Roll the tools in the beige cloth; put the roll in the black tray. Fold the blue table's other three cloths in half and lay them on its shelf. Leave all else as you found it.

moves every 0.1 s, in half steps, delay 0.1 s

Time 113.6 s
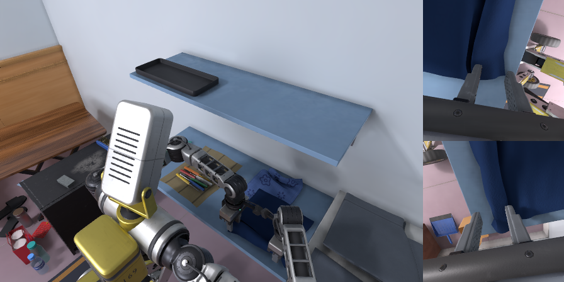C539 R549710360500600500565500576036e542667289 L513711390500600500435500424036e462659440

R499478501 L499482501
L499492501
R500498500
hold
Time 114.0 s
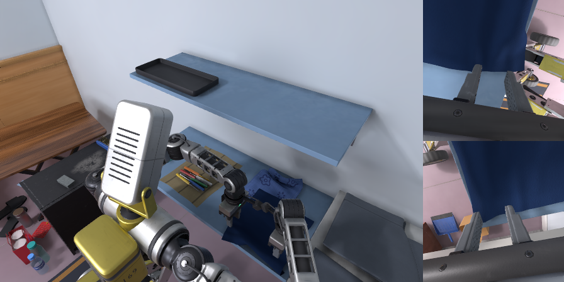C539 R549705360500600500566500576036e543666290 L513706390500600500435500424036e461657440

hold
R501500507 L496500504
R500498516 L488500511
R501494531501500499500 L475498520
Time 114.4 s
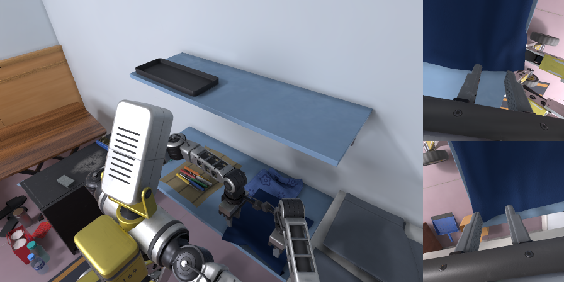C539 R549704361500600500565500576036e544666291 L513706391500600500435500424036e461657441

R504490550503500497500 L461496532
R504486565503500497500 L449494542e461494553
R505484575503500497500 L439494549e451492559
R508484584504500496500e524458572 L432494552e445494559
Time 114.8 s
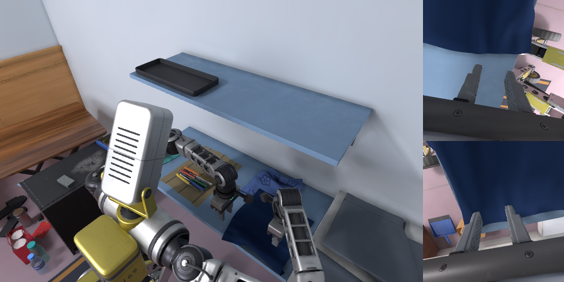C539 R550702371501600501565498576036e548661299 L504706397500600500435500424036e455657450

R507484590504500496500 L430494557
R506484591504500496500 L431494558
R504490590504500496500 L431496555
R503494585506500495500 L434498553
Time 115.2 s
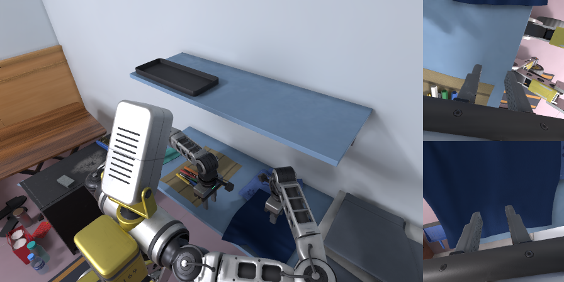C539 R551699391503600504565495576036e553652317 L489704410501600500435501424036e441656463

R502496578506500495500 L439498551
R502500578504498496500 L440500553
R502504584506498495500 L437502556
R500504588507500493500 L434504558
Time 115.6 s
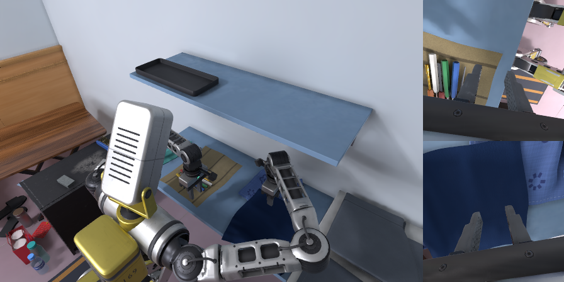C539 R552698409507600507565490576036e554649333 L475704421501600500435500424036e425658473

R500504591507500493503e487490576 L430504559e404506524
R500506594507500493500e482492577 L430504559
R499508592507500493500e480498574 L431504558
R499510586507500493500 L437504556
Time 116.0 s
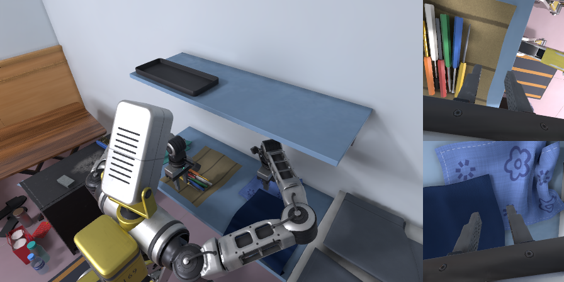C539 R552699429511599512564484575039e551647351 L460705434501600500435500424036e403660478

R499508581507500493500 L442504552
R501506571509500495500 L446504545
R500506561507500496500 L454504538501500501497
R500506545504500496500 L467502529501500501497
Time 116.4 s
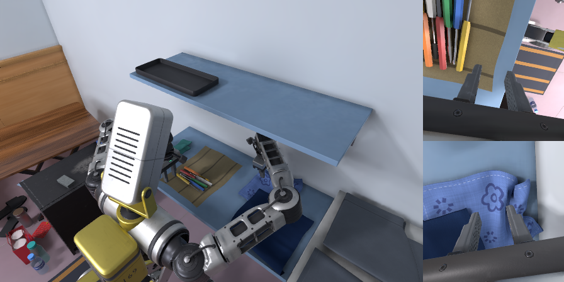C539 R552701447515597517563477574039e546649366 L446706446500600500435500424036e383664477

R500502530 L479502519
R500500516 L490502509
R501502504501500499500
L499500501
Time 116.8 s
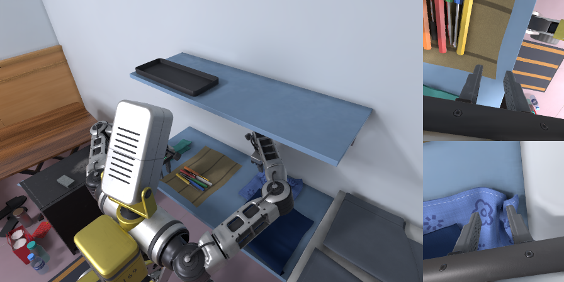C539 R551701455517597519563475573039e542650372 L441706450500600500435500424033e375665475

R500500500
R500498500500500500503
R504504499499500501500
R511514498494500505503
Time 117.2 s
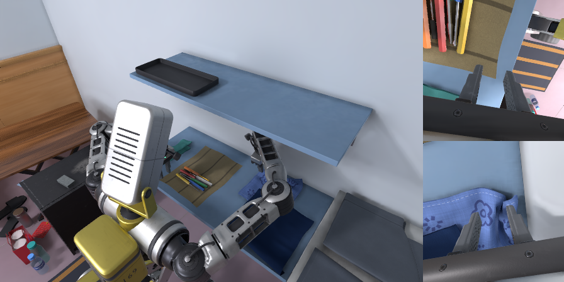C539 R551701455517597519563474573040e543650372 L441706451500600500435500424033e375665475

R516524497491500508500
R520532496489500512500
R520534496489500512500
R516532500491500508500
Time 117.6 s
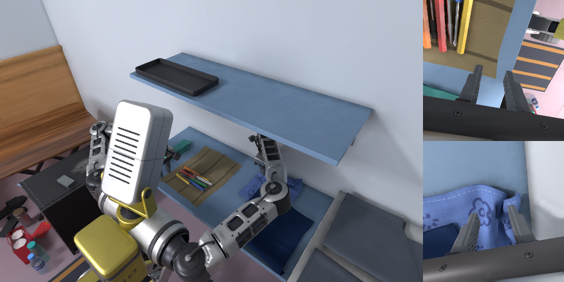C539 R555706454511598513564483575043e542653375 L441706450500600500435500424033e375665475

R508528501493500504500
R504528502496500504500
R503524500497500503500
R503518500
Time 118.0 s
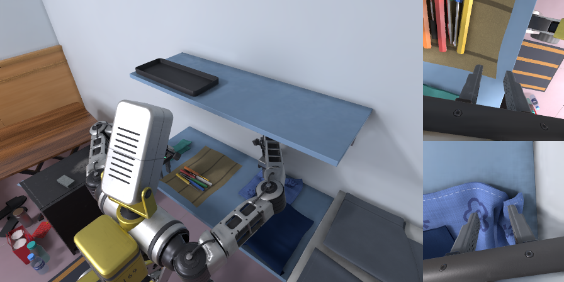C539 R557713454506600508565490576043e540658379 L441706451500600500435500424033e375665475

R500510500
R500504500500500500500
hold
hold
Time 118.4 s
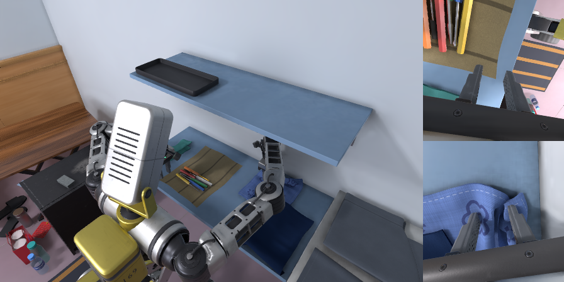C539 R557716454506600507565491576043e539659379 L441706450500600500435500424033e375665475

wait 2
R499502501
hold
R500504500
hold
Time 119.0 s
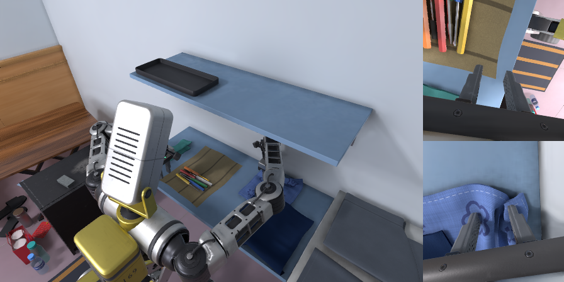C539 R557716454506600507565491576043e539659379 L441706451500600500435500424033e375665475

R501504501500500500495
R501504501
R500506500500500500495
hold
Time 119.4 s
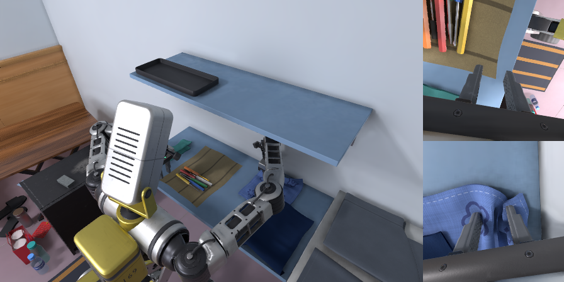C539 R557717454506600507565491575033e539660380 L441706450500600500435500424033e375665475

R500504500499500501497
hold
R499504499500500500497
hold
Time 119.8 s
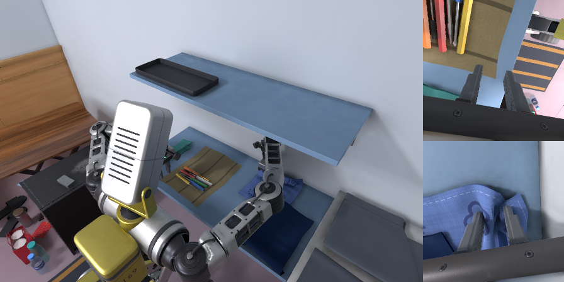C539 R557717454506600507565491576028e539660380 L441706450500600500435500424033e375665475

R501504499499500501497
hold
R499504499500500500496
hold
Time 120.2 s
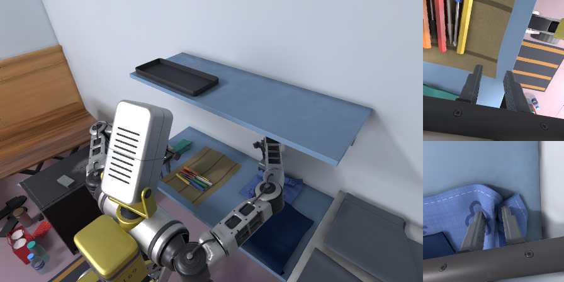C539 R558717454505600507565491575023e539660380 L441706450500600500435500424033e375665475

R500504500499500501493
hold
R499506499499500501493
R499506499500500500500
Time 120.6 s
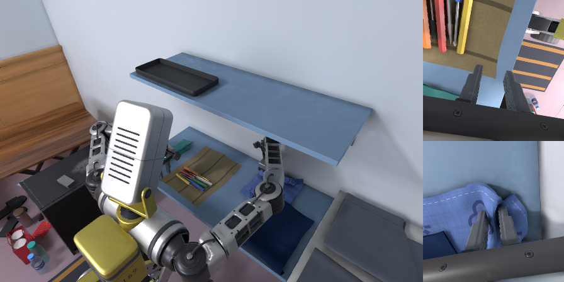C539 R558717454505600507565491575013e539660380 L441706450500600500435500424033e375665475

R499506499500500500493
R499504499499500501493
R500506500
hold
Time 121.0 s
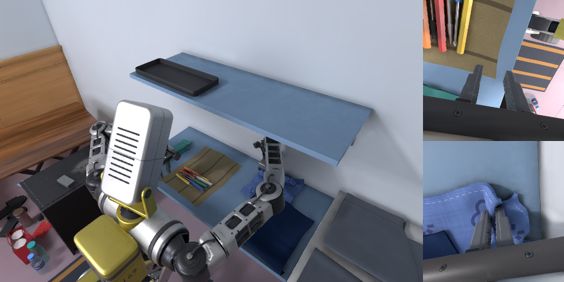C539 R558716454506600507565491575009e539660379 L441706450500600500435500424033e375665475

hold
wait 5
R499496499501500499500
R497488497503500497500
R498478494506500495500
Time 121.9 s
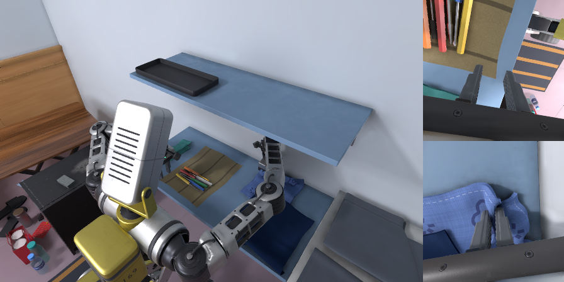C539 R557716454506599508565490575008e540659379 L441706451500600500435500424033e375665475

R498468491506500492500
R496464490509500492500
R496464490509500492500
R500462484509500492500
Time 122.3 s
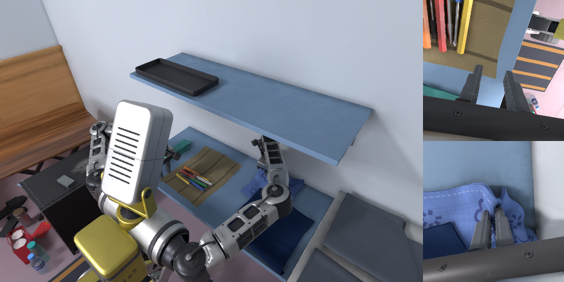C539 R557709452512598514564482575008e543655373 L441706451500600500435500424033e375665475

R498460480510500491500
R499460477512500489500
R499460474510500491500
R500462476509500492500
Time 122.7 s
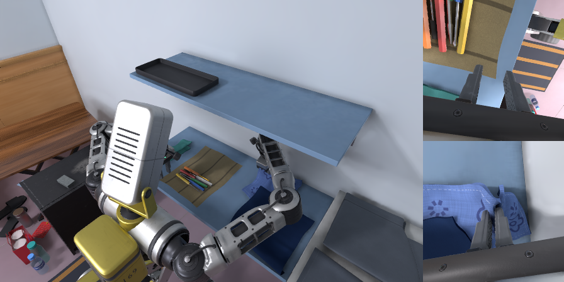C539 R556700447519596522562471573007e547650364 L441706451500600500435500424033e375665475

R500468479509500492500
R500476484507500493500
R501484489506500498500
hold
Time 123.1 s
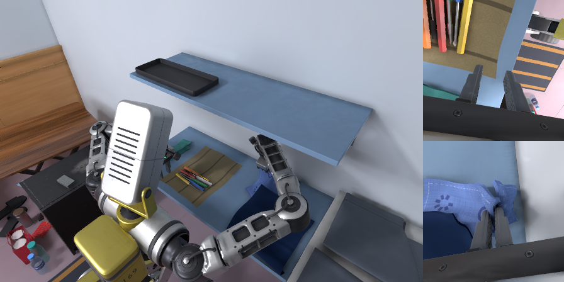C539 R556694443524593528560463571007e549646356 L441706450500600500435500424033e375665475

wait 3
R500500500
hold
R500506506497500500500
R499516514494500502500
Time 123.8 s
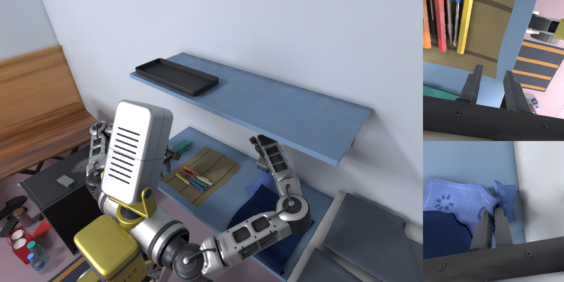C539 R556693443524593528561463570007e549646355 L441706451500600500435500424033e375665475

R499530523493500507500
R497538530490500509500
R495542531488500511500
R497544530488500511500
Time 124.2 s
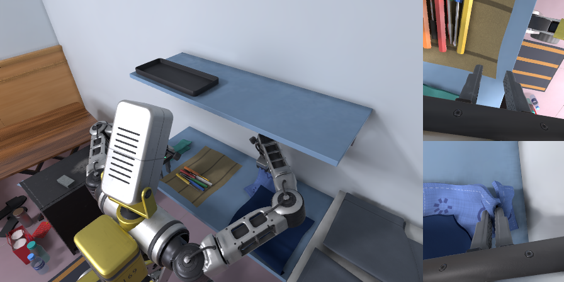C539 R556699447520595522562470573007e547649363 L441706450500600500435500424033e375665475

R500540524490500509500
R500536518493500507500
R502536514494500505500
R502536511494500505500
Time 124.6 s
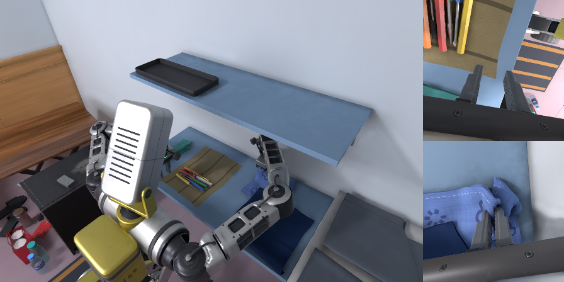C539 R556708453513598515564481575007e543654373 L441706451500600500435500424033e375665475

R501528510496500504500
R501520507497500503500
hold
hold
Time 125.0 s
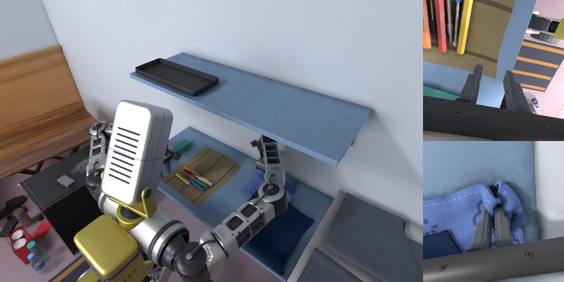C539 R556714455510599511564486575007e541658378 L441706450500600500435500424033e375665475

hold
R500500500500500500527
hold
hold
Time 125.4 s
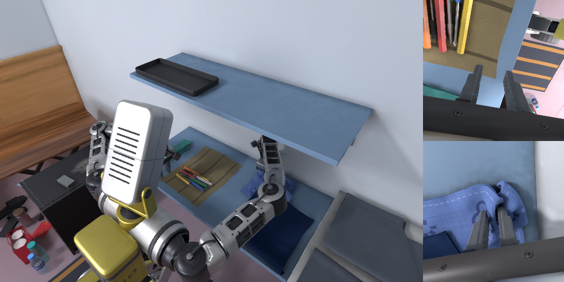C539 R556715455509599511564486575030e541658378 L441706450500600500435500424033e375665475

hold
hold
hold
R493468495
R486438491
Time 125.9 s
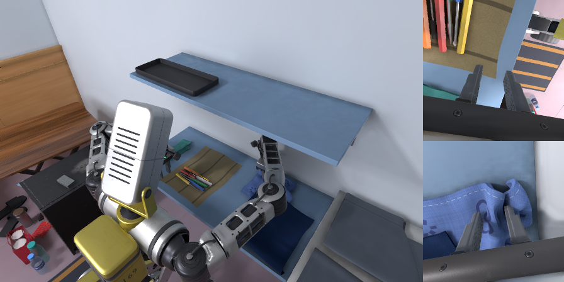C539 R556714455509599510564486575034e541658378 L441706451500600500435500424033e375665475

R480444486499500501500 L500500500
R473472481 L501502501
R462488475497500503500 L501504501
R452496470496500504500 L501504501
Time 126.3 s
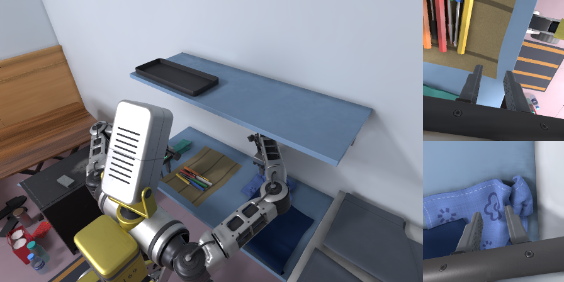C539 R551704451509599510564487575034e542653374 L441706451500600500435500424033e375665475

R445500465494500505500e510484478 L501504501
R439500461493500507500
R432500459493500507500 L503502503
R429500459493500507500 L503504503499500499500
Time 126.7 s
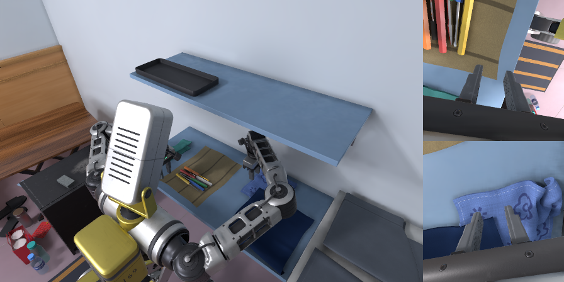C539 R538704443505600505565493576034e544650369 L441707451500600500435500424033e375665475

R426500459494500505500 L503506503
R425500460494500505500
R426500464494500505500 L503504500
R428500470 L503504500
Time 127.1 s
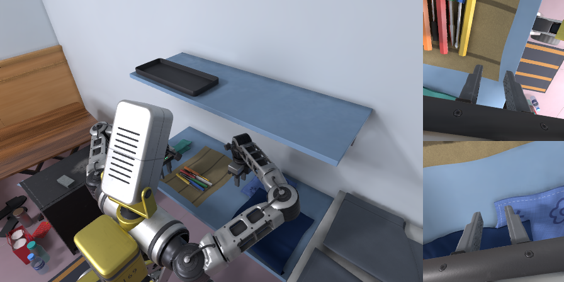C539 R521704434501600501565498576034e545648366 L442708452500600500435500424033e375666475

R428502473 L503504503
R425504478499500501500e488486513 L503504503
R419508484 L501504501
R413512486 L501504501
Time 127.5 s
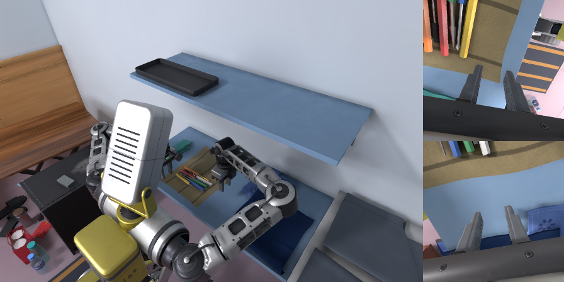C539 R505704429501600500565500576034e544646367 L442709452500600500435500424033e375666476

R410514489 L501504501
R410516492 L501502501
R417516493 L500502503
R429514496 L500502503
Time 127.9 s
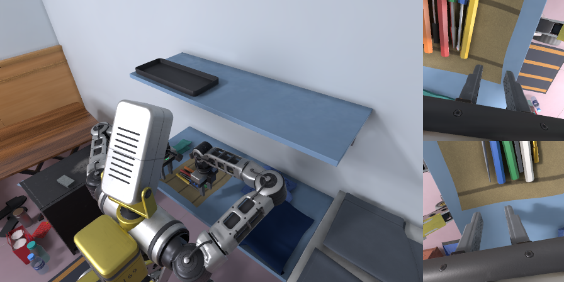C539 R485708426501600500565500576034e538644376 L443710452500600500435500424033e375666476

R451512498
R469508498
R485504498
R494500500
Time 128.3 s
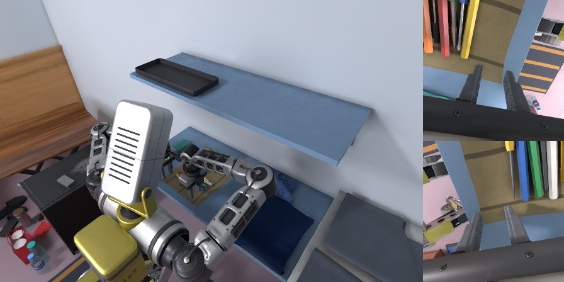C539 R475710426500600500565500576034e532644382 L443710453500600500435500424033e375666476

hold
hold
R497506503503500503495 L507506496497500497497
R491514505505500506492 L513512494496500496500
R488520508507500507500 L516518491495500494497
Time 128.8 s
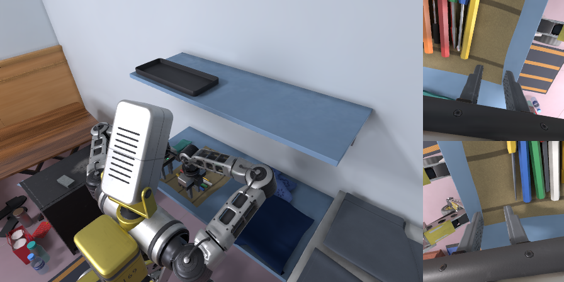C539 R474710426499600500565500576029e532645383 L443710452501600499435500424030e375667476

R487522506507500507500 L516522488495500494496
R493522504 L512522492496500496500
R497520503 L504520496
R499516501 L501518499
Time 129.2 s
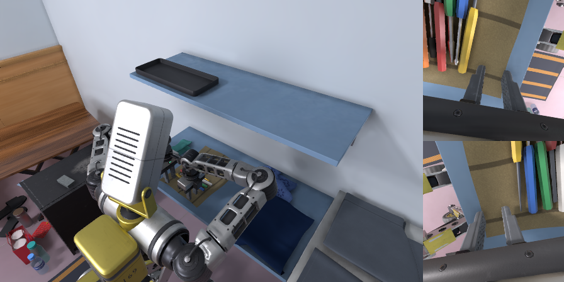C539 R472715427495600505565500576026e533648383 L446715450505600495435500424026e376669476

R500512500 L500514500
R500506500 L500508500
Re497494500
hold
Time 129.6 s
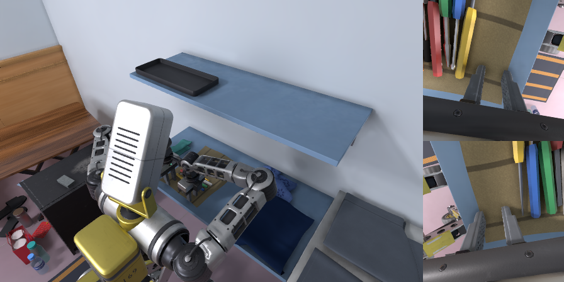C539 R472718427495600504565500576026e533649384 L447718450505600495435500424026e376670476

hold
R500500500
R500502500 L500502500
R500506500
R500506500 L500502500
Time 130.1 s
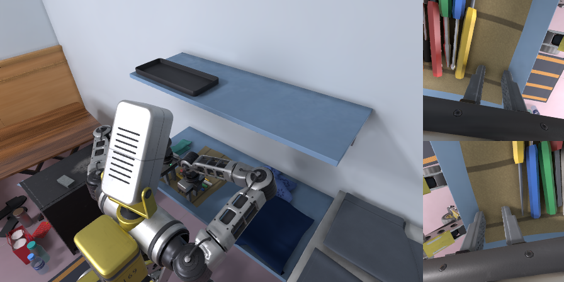C539 R472718427495600505565500576026e532649384 L447718450505600495435500424026e376671476

R500506500 L500502500
R500508500 L500504500
R500506500500500500496 L500504500500500500497
hold
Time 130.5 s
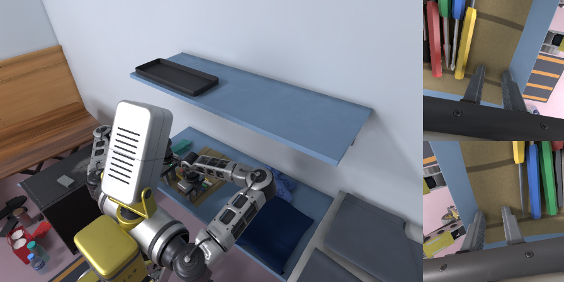C539 R472718427495600505565500576026e532649384 L447718450505600495435500424026e376671476

hold
L500506500
R500506500500500500497 L500504500500500500496
hold
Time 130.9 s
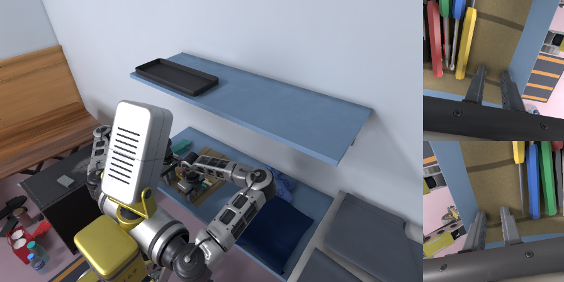C539 R472718427495600505565500576020e532649384 L447718450505600496435500424019e376671476

R500506500500500500496 L500504500500500500497
hold
R500506500500500500497 L500506500500500500496
hold
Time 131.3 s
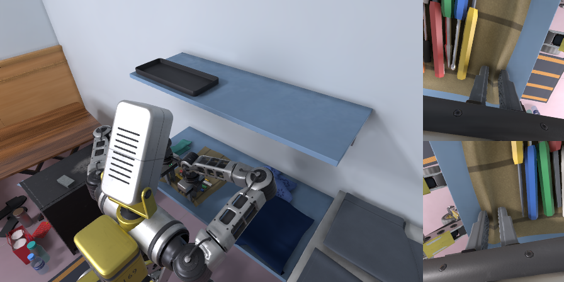C539 R472718427495600505565500576013e532649384 L447718450505600496435500424013e376671476

R500504500499500501497 L500504500500500500497
hold
R500506500500500500497
R500506500500500500495
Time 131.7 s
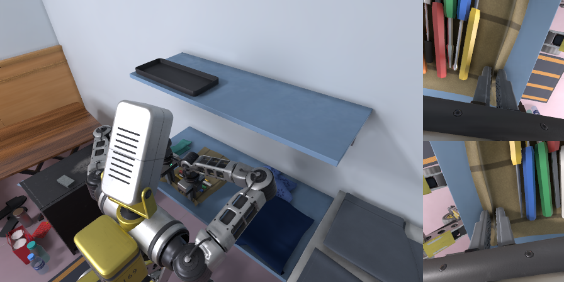C539 R472718427494600504565500576005e532649384 L447718450505600496435501424010e376671476

R500506500500500500505
hold
R501506499500500500497 L500506500499500501497
hold
